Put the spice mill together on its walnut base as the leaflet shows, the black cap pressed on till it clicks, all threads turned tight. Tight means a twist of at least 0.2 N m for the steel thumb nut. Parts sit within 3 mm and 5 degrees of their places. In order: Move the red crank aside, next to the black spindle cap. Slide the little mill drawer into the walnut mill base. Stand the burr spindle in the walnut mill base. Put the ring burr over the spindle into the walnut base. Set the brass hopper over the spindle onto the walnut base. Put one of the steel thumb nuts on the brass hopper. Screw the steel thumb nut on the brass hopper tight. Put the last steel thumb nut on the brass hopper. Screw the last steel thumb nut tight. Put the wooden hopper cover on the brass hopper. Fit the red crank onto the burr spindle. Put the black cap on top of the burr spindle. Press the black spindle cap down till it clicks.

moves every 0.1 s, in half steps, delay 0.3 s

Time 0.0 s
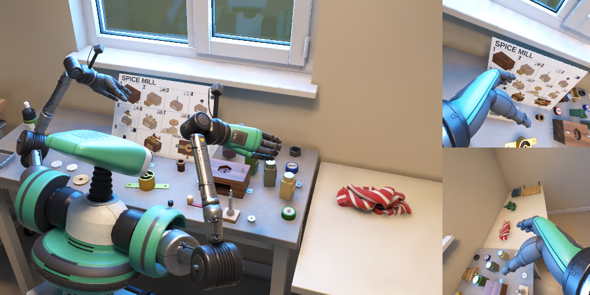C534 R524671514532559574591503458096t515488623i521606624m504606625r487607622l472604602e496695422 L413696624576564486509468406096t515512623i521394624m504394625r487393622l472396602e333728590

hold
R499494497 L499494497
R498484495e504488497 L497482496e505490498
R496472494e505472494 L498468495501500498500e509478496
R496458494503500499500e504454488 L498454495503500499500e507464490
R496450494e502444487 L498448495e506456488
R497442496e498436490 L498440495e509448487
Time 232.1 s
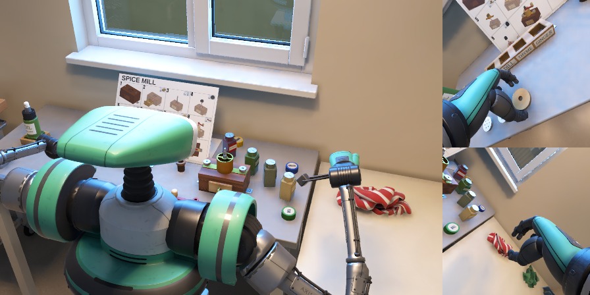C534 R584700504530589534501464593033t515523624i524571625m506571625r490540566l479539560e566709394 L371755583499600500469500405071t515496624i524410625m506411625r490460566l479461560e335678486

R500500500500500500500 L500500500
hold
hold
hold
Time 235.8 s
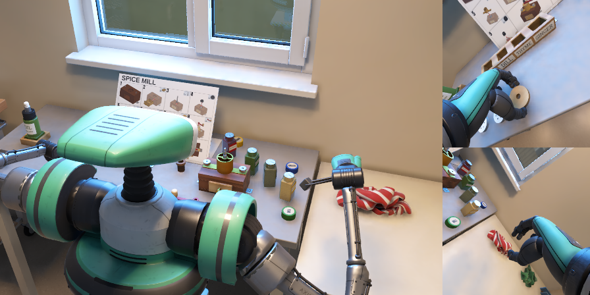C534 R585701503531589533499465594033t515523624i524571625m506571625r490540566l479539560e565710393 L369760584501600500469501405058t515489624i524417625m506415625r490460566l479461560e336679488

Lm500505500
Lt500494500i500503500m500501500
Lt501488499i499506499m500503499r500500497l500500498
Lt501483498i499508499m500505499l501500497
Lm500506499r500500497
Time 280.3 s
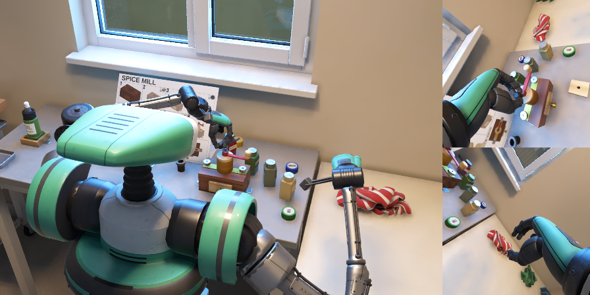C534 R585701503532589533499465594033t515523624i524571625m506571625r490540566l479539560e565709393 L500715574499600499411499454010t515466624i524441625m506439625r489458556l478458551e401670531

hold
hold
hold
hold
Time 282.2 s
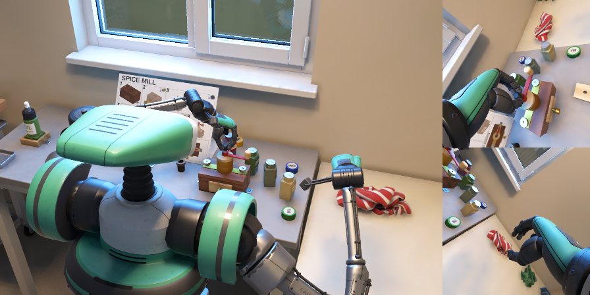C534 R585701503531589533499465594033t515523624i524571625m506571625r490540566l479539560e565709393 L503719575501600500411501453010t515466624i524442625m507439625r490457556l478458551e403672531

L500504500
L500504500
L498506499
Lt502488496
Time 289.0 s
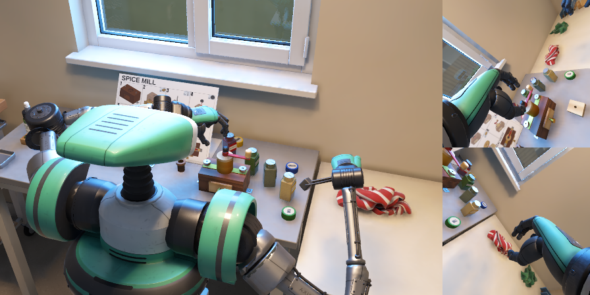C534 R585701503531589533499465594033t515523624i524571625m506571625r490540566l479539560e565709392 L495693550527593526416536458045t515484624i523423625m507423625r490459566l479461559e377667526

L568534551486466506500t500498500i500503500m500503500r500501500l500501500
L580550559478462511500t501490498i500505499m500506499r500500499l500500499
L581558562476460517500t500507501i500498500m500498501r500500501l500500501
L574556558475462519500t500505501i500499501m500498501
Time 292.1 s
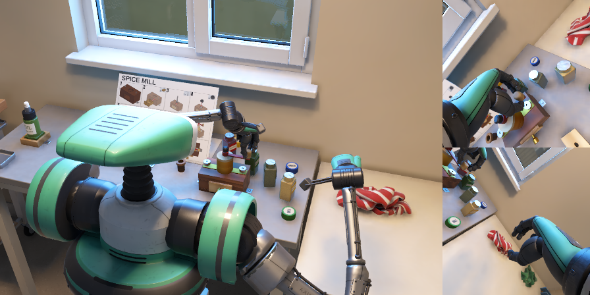C534 R585701503531589533499465594033t515523624i524571625m506571625r490540566l479539560e565709392 L522722571500600500446500416024t515473624i523435626m506433626r490460566l478461559e426673528

Lt500501500i500502499m500506500
Lt500496499i499504499m500502499
Lt501490497i499505498m500502498r500500499l500500499
Lt501488497r500500497l501500497
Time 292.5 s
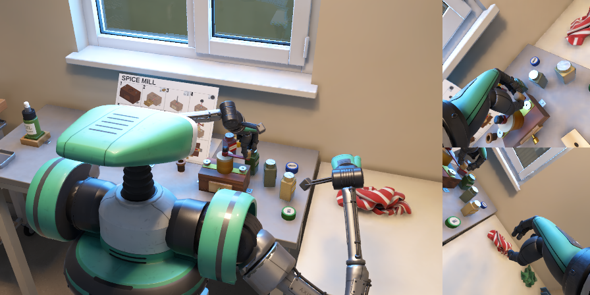C534 R585701503531589533499465594033t515523624i524571625m506571625r490540566l479539560e565709392 L523722571500600500446501416016t515472625i524441626m506440626r490460566l478461559e426673528

Lm500503498
Lt501491498r500500497l501499497
Li499506498r500500497l501499498
Ll500500498
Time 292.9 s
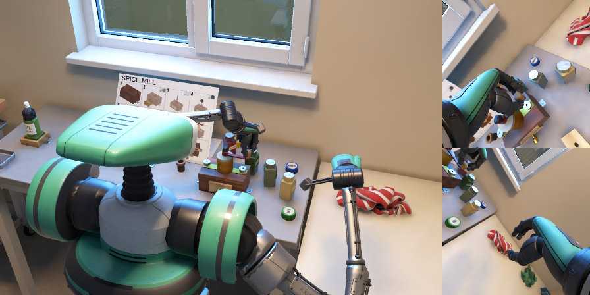C534 R585701503531589533499465594033t515523624i524571625m506571625r490540566l479539560e565709392 L522722571500600500446500416015t515471624i524442626m506440625r490460564l479461558e426673528

Lt501490497r500500497l500500498
L499500497m500504498l500500498
L498500495r500499497l500499498
L497500492l500499498
L497498492m499505498
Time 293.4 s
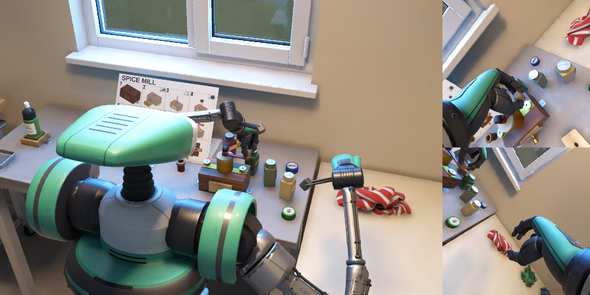C534 R585701503531589533499465594033t515523624i524571625m506571625r490540566l479539560e565709392 L522722571500600500446500416014t515470624i524442626m507440625r490460560l479460554e426673528

L496498494t501489497r500499498l500499499
Ll500499499
Lt502489497i498506498r499499499
Lr499498499
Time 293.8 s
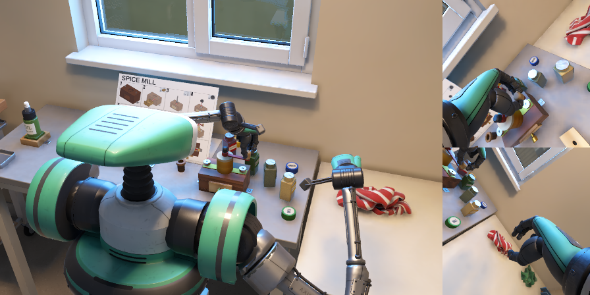C534 R585701503531589533499465594033t515523624i524571625m506571625r490540566l479539560e565709392 L522722570500600500445501416014t515470624i525442626m507440625r490459557l478459552e425673528

Lt503489497
Li499507498m500506498
Lt503488497
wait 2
Lt501494499i499503499m500503499
Lt500501500i499500500m500501500
Li500499500m500499500
Lt500501500i500498500m500498500
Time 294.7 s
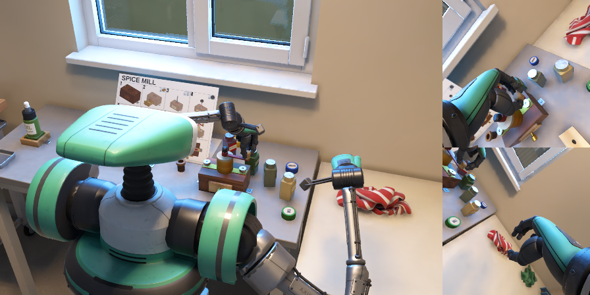C534 R585701503531589533499465594033t515523624i524571625m506571625r490540566l479539560e565709392 L522722569500600500445501416014t515470624i525442626m506440625r490457556l478458551e425673528

L500500500t500501500i500498500m500497500
Lt500503500i500497500m500497500
Lt500508500i500488500m500491500r500502504l501502502
Lt501510500i500486500m500489500l500501503
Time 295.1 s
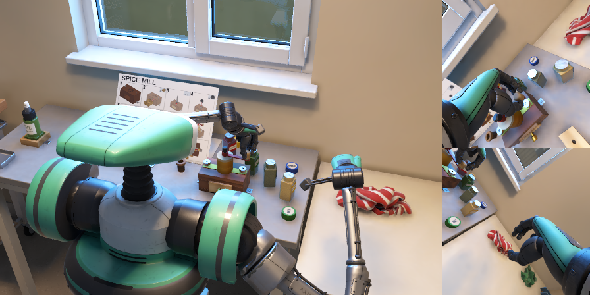C534 R585701503531589533499465594033t515523624i524571625m506571625r490540566l479539560e565709392 L522722569500600500445501416017t514472624i524441626m506439626r490457556l478458551e425673528

Lt501506500r500502507l501502506
Lr500500504l500500504
Li499499500r500500504l500500502
Ll500500502
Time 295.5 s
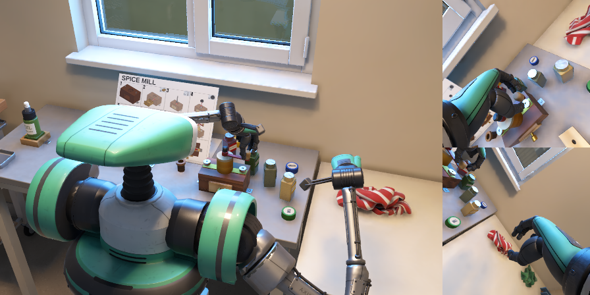C534 R585701503531589533499465594033t515523624i524571625m506571625r490540566l479539560e565709392 L522722569500600500446500416034t514479624i525430626m506430626r490459559l478460553e425673528

Lr500500502
Lr500500502
Ll501500501
Lr500501501
L500494500
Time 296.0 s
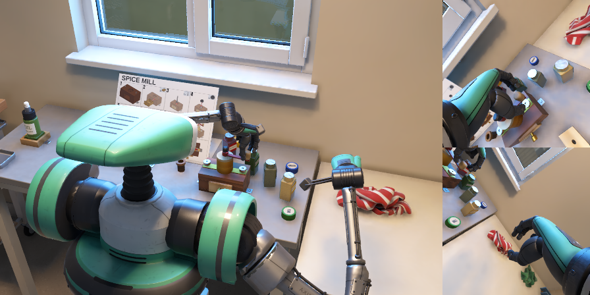C534 R585701503531589533499465594033t515523624i524571625m506571625r490540566l479539560e565709392 L522722569500600500445500416040t515481624i523426626m506426626r490459565l478460558e425673528

L500486500l500501501
L500474500
L498466499
L498464499
L498472499
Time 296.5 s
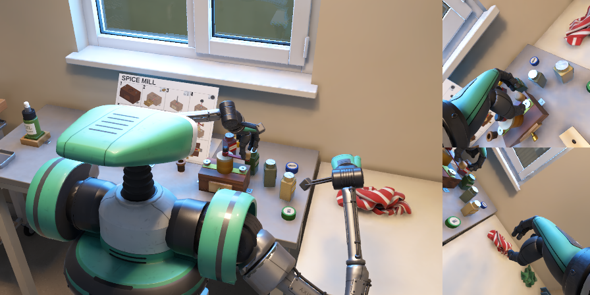C534 R585701503531589533499465594033t515523624i524571625m506571625r490540566l479539560e565709392 L522720569500600500446500416040t515481624i523426626m506426626r490460566l479461559e425672528

L500480500
hold
hold
hold
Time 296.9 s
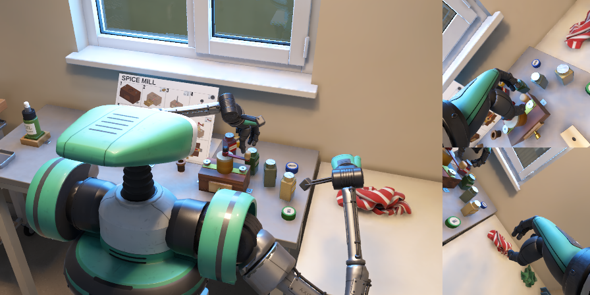C534 R585701503531589533499465594033t515523624i524571625m506571625r490540566l479539560e565709392 L522714569500600500445500416040t515481624i523426626m506426626r490460566l478461560e425670528

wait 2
L500480500t500502500i500498500m500498500
L498460499e499476497
L490448497505500496500
L477450493509500491500
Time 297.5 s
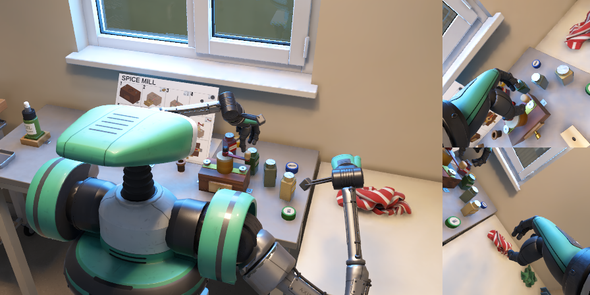C534 R585701503531589533499465594033t515523624i524571625m506571625r490540566l479539560e565709392 L522713569500600500445500416040t515481624i523426626m506426626r490460566l478461560e425670528

L453444487518498482500
L430436482526500475500
L418436476527500473500
L419442474524500474500
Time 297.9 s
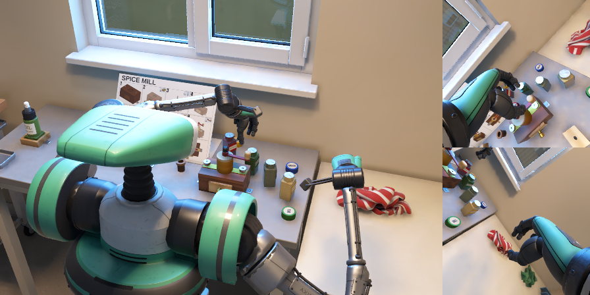C534 R585701503531589533499465594033t515523624i524571625m506571625r490540566l479539560e565709392 L520705569503600503446505416044t515483624i524424626m506424626r490460566l478461560e422665528

L432456479519500481500e404490494
L447472484514500487500e430494491
L469488491507500495500
L486498497504500497500
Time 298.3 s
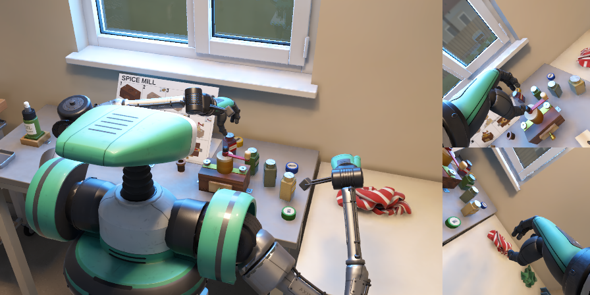C534 R585701503531589533499465594033t515523624i524571625m506571625r490540566l479539560e565709392 L506692565520596522449529419044t515483624i524424626m506424626r490460566l478461560e399663530

hold
hold
hold
hold
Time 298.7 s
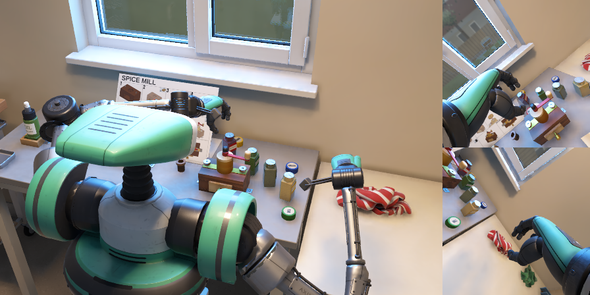C534 R585701503531589533499465594033t515523624i524571625m506571625r490540566l479539560e564709392 L499688563526592529451538421044t515483624i524424626m506424626r490460566l478461560e389663529

hold
hold
hold
hold
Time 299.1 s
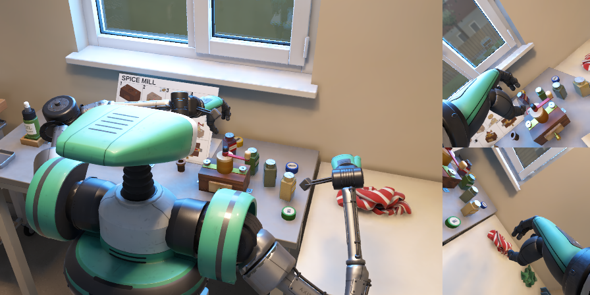C534 R585701503531589533499465594033t515523624i524571625m506571625r490540566l479539560e565709392 L499689563526592528451538421044t515483624i524424626m506424626r490460566l478461560e389663529

hold
hold
hold
hold
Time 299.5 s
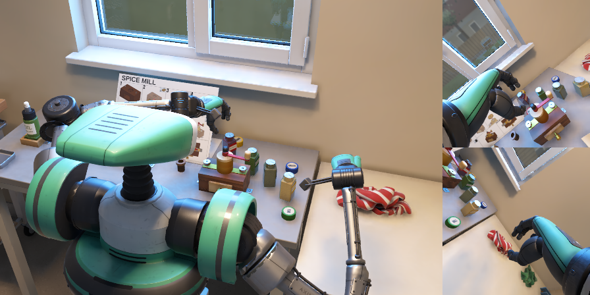C534 R585701503531589533499465594033t515523624i524571625m506571625r490540566l479539560e564709392 L499689563526592528451538421044t515483624i524424626m506424626r490460566l478461560e389663529

hold
hold
hold
hold
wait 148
done
